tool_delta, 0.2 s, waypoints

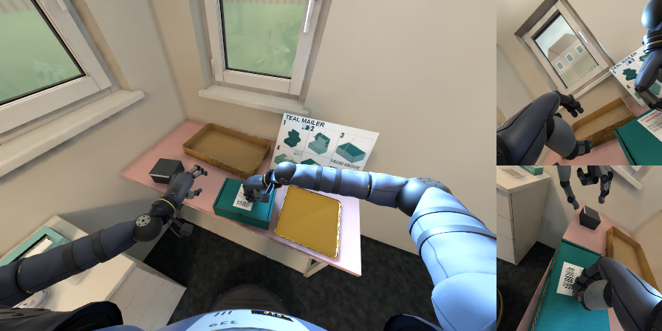R 14 591 346, -3 99 -11, -84 3 54, 0, tips 15 43 123, 21 54 126, 4 49 125, -13 51 121, -28 53 109. L -174 493 362, 28 70 65, -23 71 -67, 50, tips 15 -14 124, 24 -79 125, 6 -79 125, -10 -40 66, -21 -39 60. Base. Head 2 48. Camera 1461, 0 74 67, 100 0 0

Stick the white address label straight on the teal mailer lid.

R517496513500500500500t500502499i500499499m500500500r500501500l500501500 L500500500500500500499t500500500i500500500m500500500r500500500l500500500 B500500500 E501500
